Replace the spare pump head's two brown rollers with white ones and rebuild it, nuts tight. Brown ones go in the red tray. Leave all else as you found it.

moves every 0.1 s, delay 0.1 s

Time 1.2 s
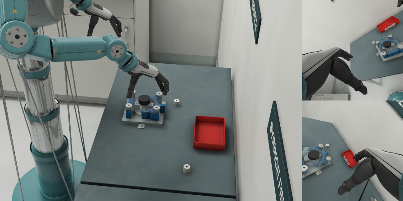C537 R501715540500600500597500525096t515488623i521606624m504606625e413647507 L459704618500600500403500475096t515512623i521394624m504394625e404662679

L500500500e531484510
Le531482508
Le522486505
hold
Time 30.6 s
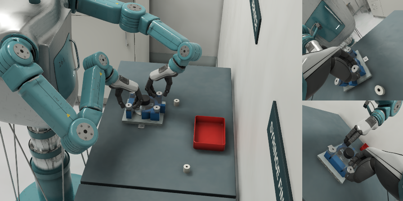C537 R484749567500600500600500506024t515527625i524566626m506566625e450725497 L513749586500600500600500499024t515473624i524434626m507434625e487690627

R500500500500497500500t500500499i500494500m500495500 L500500500500497500500t500495500i500501500m500502500
R500500500500492500500t500505499i500497499m500498499 L501500500500492500500t501496499i500503499m500502499e502498508
R500500500500479500500t501511497i499496498m500495498 L500501500500479500500t501491497i499505498m499506498
R500501500500465501500t501514497i499495498m499495498 L500501500500465500500t502488496i499507498m499508497
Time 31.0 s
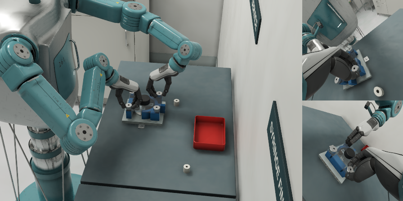C537 R484749567500600500599500516019t515528624i524562626m507562625e450724495 L513749586500600500600500509019t515470625i524436626m507436626e487690629

R500501500500453501500t501513496 L500500501500453500500t502487496i499508498e505506557
R500500500500446500500t501514496i499493498m500494497 L501500501500446500500t502485496m500507497
R500500500500444500500t501515495m500493497 L500500501499444500500t502485495i498508497m500508497
R500500500501445500500t500516495i499492497m500492497e508470487 L500500501499445500500e492500558
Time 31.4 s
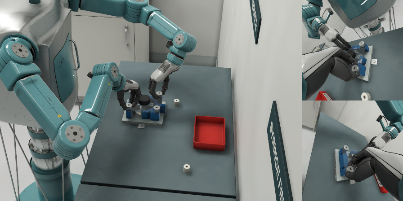C537 R484749567500600499565501576017t516531624i524563625m506562625e447715482 L513749586501600501571499571017t515469624i524437625m506438625e489692651

R500500500501448501500 L500500500499448500500
R501500500501451500500 L500500500499451500500
R500500500501455500500 L500500500499455500500
R500500500500459500500 L500500500499459500500
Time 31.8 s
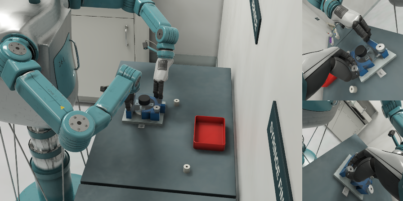C537 R484749567500600500497500600017t516531624i524563625m506562625e452705480 L513749586501600501504499600017t515469624i524437625m506438625e485691671

R500500500500460500500 L499500499499461500500e495503512
R500500500500457500500 L499500499500458500500e491528506
R500500500500453500500 L500500499500453500500e489544497
R500500500500453500500e524489536 L500500500499452500500
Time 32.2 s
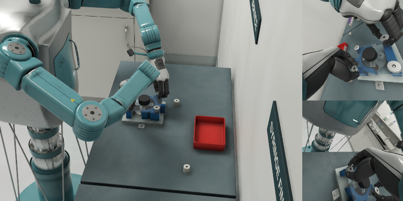C537 R484749567499600500440500580017t515531624i524563625m506562625e461704490 L512749586500600501447499585017t514470624i523437625m506438625e482693677

R500500500500458499500 L500499500499456500500
R500500500500470499500t500513496i498493498m500493497 L501499499500469500500
R500500500499486500500t500510498i499495499m500494498 L500499499500485500500
hold
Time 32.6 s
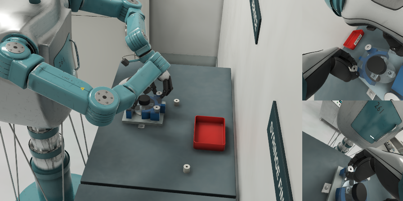C537 R484749567500600500408499539017t515530624i524563625m507562625e468701503 L512749586500600500411500546017t514470624i523438625m506438625e481704671

Rt500511497
Lt502489497i500504499m500505498
Rt500508498i499496499m500496498 Lt501491498m500504499
Rt500503499i500498499m500498499 Lt500497500i500501500m500501500
R500500499500503500500t500499500i500501500m500501500 L500500499500503500500t500501500i499500500m500499500
R500500499500516500500t500499500i500501500m500501500 L500500499501516500500i499499500
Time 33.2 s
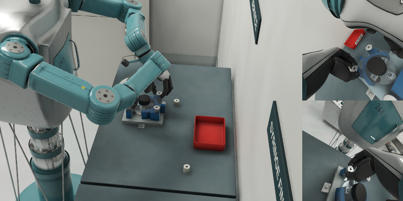C537 R484749567499600500408500539018t515530624i524563625m507563625e469700504 L512749586500600500411500545018t514471624i524437625m506438625e481704671

R500501499500530500500t500498500i500502500m500502500e488502474 L500501500501530500500t500501500i500498500m500498500
R500501500500541499500t500498500i500503500m500502500 L500501500500541500500t500502500i500497500m500498500
R500500500500547499500t500496500i500504500m500504500 L500501501500547501500m500497500e506467512
R500499500501547500500 L501500501500547501500t500502499e511460502
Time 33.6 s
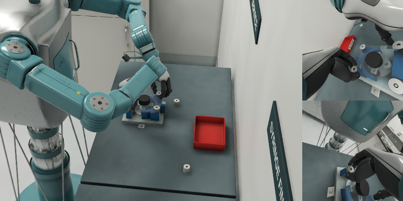C537 R484749567500600499429501570023t515528624i524566625m507566626e464701495 L512749586500600501435500576023t514473624i523435625m506435626e480700676

R500499499501543500500 L502499501500543500500t500500499
R499500500501541501500 L501499500499541500500
R499500501501543501500 L500500500500543500500t501500500i500499500m500499499e507504479
R500500500500546500500t500501500e482506484 L500501500500546500500t501501501m500498500
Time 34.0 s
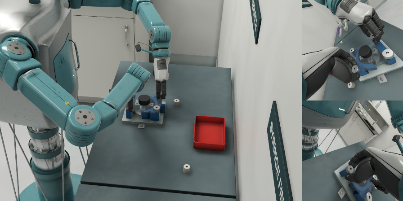C537 R484749567500600499486501599029t515525624i524568625m507569626e455702482 L513749586500600501493499600025t514474624i523434625m506433626e484691674

R500500499500548500500 L500500499500549500500i500498500
R500500500500550500500 L499500499500551500500
R500500501501552500500 L499500500500552500500e508497446
R501499501501555500500 L500500500500554500500
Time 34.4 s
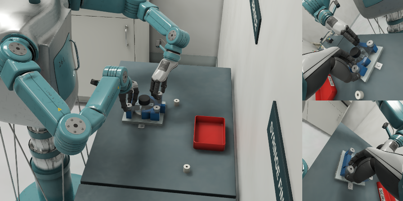C537 R484749567499600499553501585028t515525624i524568625m507569626e449707478 L513749586501600500559500581028t515475624i523432625m506432625e487693659

R501499500500556500500 L500500500501555500500
R501500500500549499500 L500500500501549499500
R501500500500538499500 L500500500501538499500
R500500500499522500500 L500499501501522499500
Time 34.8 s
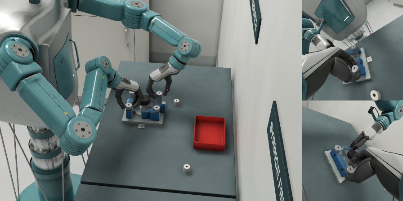C537 R484749567500600501597500525028t515525624i524568625m507569626e451718489 L513749586500600499598501518028t515475624i523432625m506432625e488691634

hold
hold
hold
Rt500501500i499499500m500499500 Lt500499500i500499500m500501500
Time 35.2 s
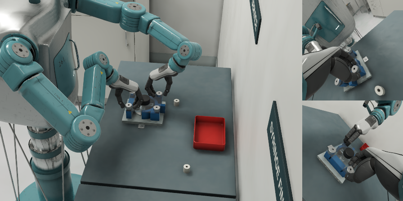C537 R484749567500600500600500506028t515525624i524568625m507569626e453721495 L513749586500600500600500499028t515475624i523432625m506432625e487690628

Rt500505500i499495500m500494500 L500501499t500494500i500505500m500505500
R500500501500499500500t500505500i500495500 L500501499500499500500i500510500
R500500500500497500500t500505500i500495500m500494500 L500501500500497500500t500495500m500505500
R500500500500494500500t500499500i500495500m500494500 L501500501500494500500t500501500i500499500m500506500
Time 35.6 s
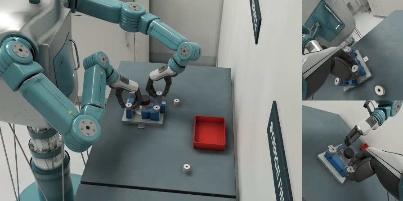C537 R484749567500600500600500507021t515529625i524564625m507564626e453721495 L513749586500600500600500500020t515471625i524436626m506436626e487690628

R501500500500483500500t500501499i500499499m500498499 L501500500500483500500t500497499i500502499m500501499e505500518
R500501500500470500500t501508498i499497499m499496498 L501501500500470500500t501490497i499506498m500503498
R499501500500456500500t501516496i499495498m499495497 L501500501500456500500t502484495i499510497m500506496
R500500500500447500500t501518495i499493498m499493497 L500500501500447500500t502483495i498511497m500508497e502506563
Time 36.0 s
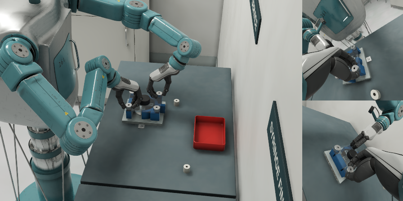C537 R484749567500600499592500538018t516529624i524563625m506562626e451717489 L513749586501600500595499531018t515470624i524436625m506437625e488691636

R500500500500446501500t501517495i499492498m500492497 L500500501500445500500
R500500500501449501500t500517495e505469484 L500500501499447500500
R501500500501451500500 L500500500499449500500t503484495m499507497
R501500499501451500500 L500500500499451500500e491491542
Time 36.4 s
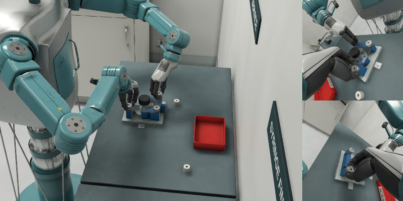C537 R484749567499600499540501592017t515530624i524562625m506562625e450705478 L513749586501600501546499589017t514469624i524437625m507438625e487693660

R501500500500453500500 L500500500499453500500
R501500500500457500500 L500500500499457500500
R500500500500459500500 L499500500499460500500e495497516
R500500500500459500500 L499500499499460500500e493518510
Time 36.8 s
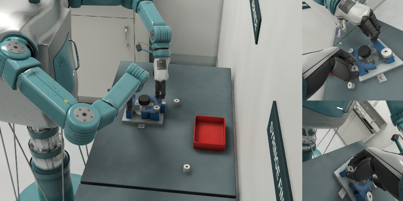C537 R484749567500600500476500597017t516531624i524563626m506562626e456700482 L513749586501600501482499598016t514469624i524438625m506438625e484688674

R500500500499455500500 L499500499499455500500e489540502
R500500500499452500500 L500500499499451500500t505483495e491542492
R500500500499455500500 L501499499499454500500
R500500500499462500500e517491532 L501499499500462500500
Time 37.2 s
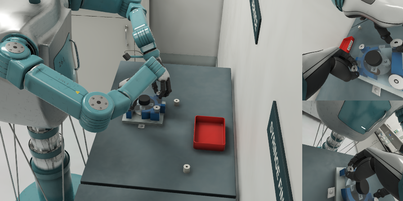C537 R484749567500600500422500563017t516531624i524563626m506562626e465700495 L512749586500600500426500568016t514470624i524438625m506438625e480700676

R500500500499477500500 L500499499500477500500
R500500500499491500500
hold
hold
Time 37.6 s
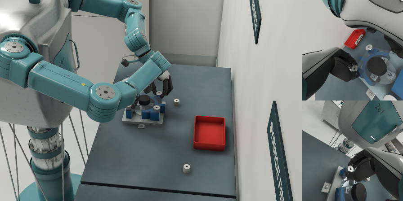C537 R484749567499600500408499539017t516531624i524563626m506562626e469697504 L512749586500600500411501545016t514470624i524438625m506438625e481704671

Rt499508498i499496499m500496498 Lt502491498i499504499m500503499
R500500500500503500500t500499500i500499500m500499500 L500500499501503500500t500501500i500501500m500501500
R500500500500515500500i500501500m500501500 L500500499501516500500i500499500m500499500
R500501499500529500500t500499500i500502500m500502500 L500500499501530501500t500501500i500498500m500498500
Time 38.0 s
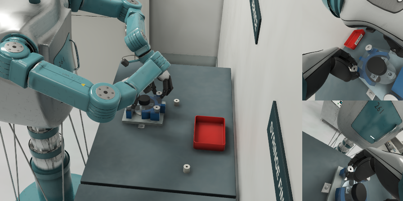C537 R484749567499600500410500543019t515529625i524563626m506563626e469697503 L512749586501600500413501549019t514472625i524437626m506438625e481704671

R500501499500541500500t500499500i500502500m500502500e483503465 L500501500501541501500t500501500i500497500m500497500e500483517
R500500499500548500500t500497500i500503500m500502500 L500501500500547501500t500502500i500497500m500497500e506467512
R500500499500547500500t500495500i500504500m500504500 L501500501499547501500t500503500i500497500m500497500e509462504
R500500500501543500500t500497500 L502499501499543500500i500497500
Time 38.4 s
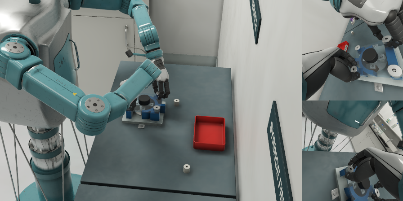C537 R484749567500600499450501587024t515527625i524567626m506566626e463698490 L512749586500600501457499590024t514474625i524434625m506434625e481696676

R499500500501541500500t500499500i500501500 L502499501500541500500i500497500
R499500500500543500500 L501501500500543500500i500499500m500499500e507503479
R499500500500546500500e483506484 L500500499500547500500t501500500
R499499500500548500500 L500499499500549500500
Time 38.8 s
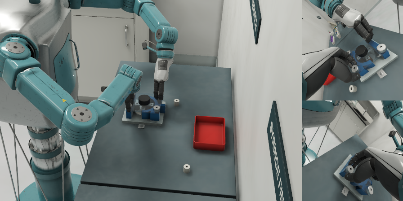C537 R484749567500600499511501599029t515525625i524569626m506569626e455698479 L513749586500600500518499598028t514475625i524432625m506432625e484691672

R500500500501549500500 L499500500500549500500
R501500500501550500500 L500500500500549500500
R501500501500553500500 L500500500501553500500e505493439
R501500501500555500500 L500500499501555500500
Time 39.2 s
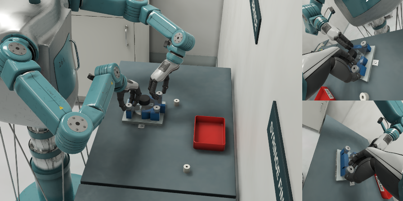C537 R484749567499600499574501568029t515525625i524568626m506569626e451705478 L513749586500600500578500562028t515475625i524432625m506432625e488693654

R501499500500550499500 L500500499501550499500
R501499500500540499500 L500500500501540499500
R500500500499523500500 L501499501501523499500
R500501500499509500500
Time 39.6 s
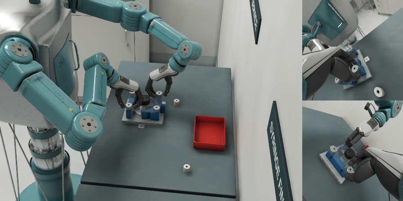C537 R484749567500600501600500509029t515525625i524568626m506569626e455715491 L512749586500600500600500502028t515475625i524432625m506432625e487690630

hold
hold
hold
R500500500500499501500t500506500i500493500m500493500 L500501500t500494500i500505500m500505500
R500500500500498501500m500493500 L500501500500499500500
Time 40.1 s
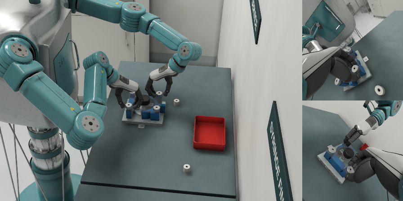C537 R484749567500600500600500506029t515525625i524568626m506569626e456717494 L513749586500600500600500499028t515475625i524432625m506432625e487690628

R500500500500497500500t500506500i500493499m500493499 L500501500500497500500t500494500i500506500m500505500
R500500500500495500500t500502499i499498499m500498499 L500500500500494500500t500495500i500501500m500505500
R500500500500483500500t500508498i499495499m500496498 L500500501500483500500t500497499i499503499m500501499
R500500500500470500500t501514496i498493498m500494497 L500500500500470500500t501490497i499506498m500504498e506502535
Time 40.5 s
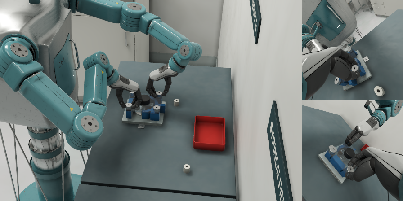C537 R484749567500600500599500510019t515529625i524563626m507563626e455716493 L513749586500600500600500503019t515470625i524436626m506437626e487690629

R500500500500456500500t501517494i499491497m499492496 L501501500500457500500t502485495i499508498m500506497
R500500500500447500500e489470466 L501500500499448500500t502483494i499509497m500508497
R500500500501447500500t501517495i499490497m500492497 L500499501499447500500t502484495
R500499500501450500500m500492497e502468485 L499500501499449500500e495501557
